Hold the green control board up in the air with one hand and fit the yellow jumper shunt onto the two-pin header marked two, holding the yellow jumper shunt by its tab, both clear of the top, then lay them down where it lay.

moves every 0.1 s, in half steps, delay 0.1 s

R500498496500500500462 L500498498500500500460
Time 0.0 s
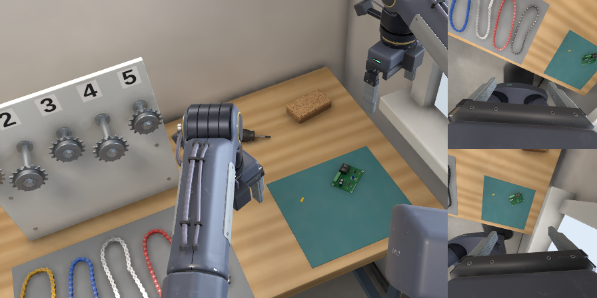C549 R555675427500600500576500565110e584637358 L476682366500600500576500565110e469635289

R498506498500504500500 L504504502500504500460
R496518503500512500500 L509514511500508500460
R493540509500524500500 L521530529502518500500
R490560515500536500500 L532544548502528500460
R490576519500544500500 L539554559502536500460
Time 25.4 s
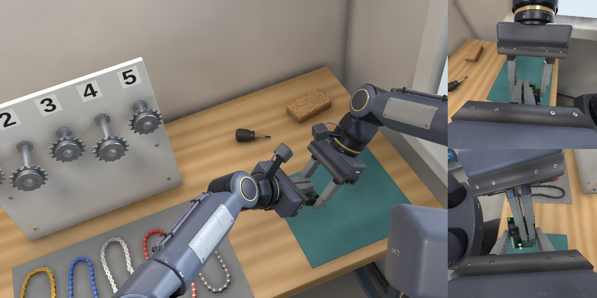C549 R511716398444577469452500588054e583637357 L513711402561564548554511417003e443653307

L497504496500500500500
L497504496502500498500
hold
hold
L500502498498500502500
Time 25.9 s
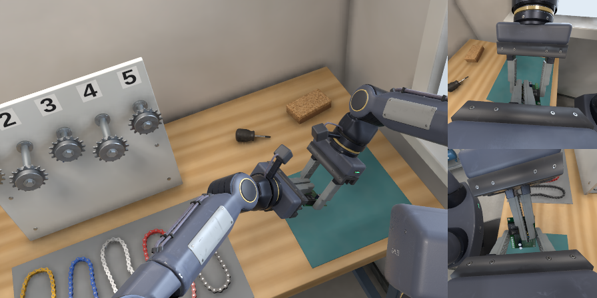C549 R511716398444577469452500588054e583637357 L513711402561563548554511417003e442653307

L500498498
L502496500
L504496500
hold
hold
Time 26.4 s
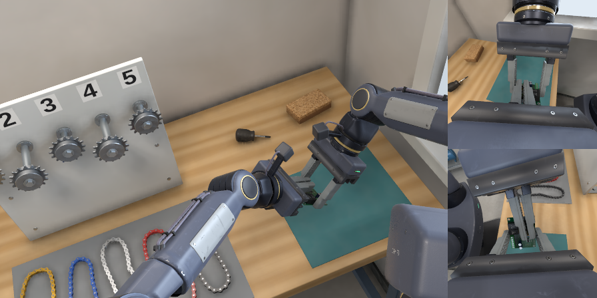C549 R512715399443577470452500588054e583637357 L513710403561564547554511417003e443653308

hold
hold
L500500496500500500510
L500500496500500500505
hold
L500500498
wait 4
L498496496
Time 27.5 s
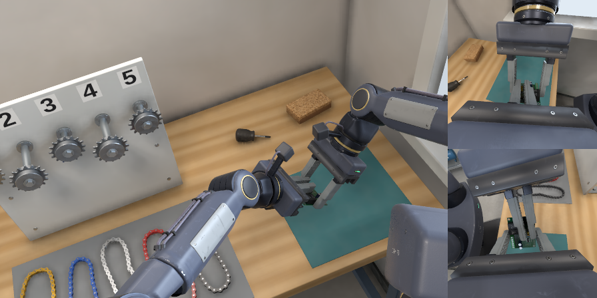C549 R512715398444577469452500588054e583637357 L513711403561564547554511416006e443652307

L495490495
L485476490
L476462485
L468452480
L468452480
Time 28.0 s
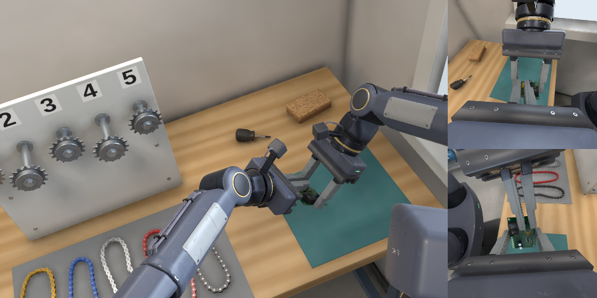C549 R512715398443577469452500588054e583637357 L509705400561564547554511417006e442651304

L474460485
L485474488
L493488493
hold
hold
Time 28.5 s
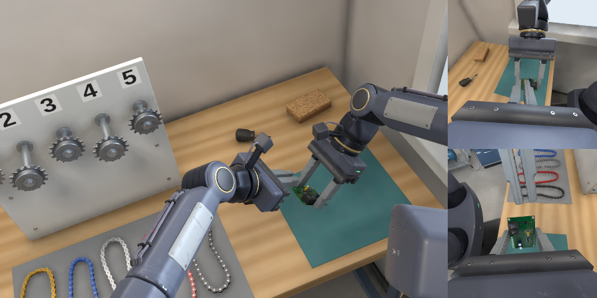C549 R512715398443577469452500588054e583637357 L504698398561564547554511417006e441649297

hold
R503502504500514496500
R508508515503530492500
R517514528504552486500
R525520539504570482500
R531524544503578478500
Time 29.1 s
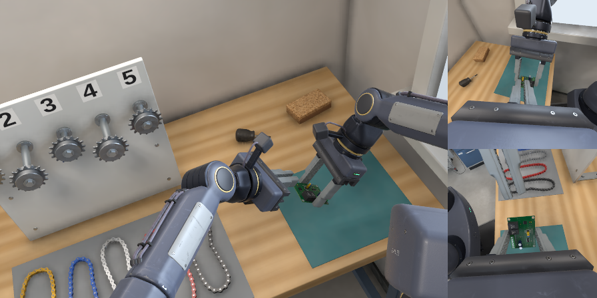C549 R513717402443580483473501596054e584636352 L504698398561564547554511417006e441649297

R533524542499582478500
R531522540496582479500
R534520538494578479500
R534520536490578481500
R534522536486582484500
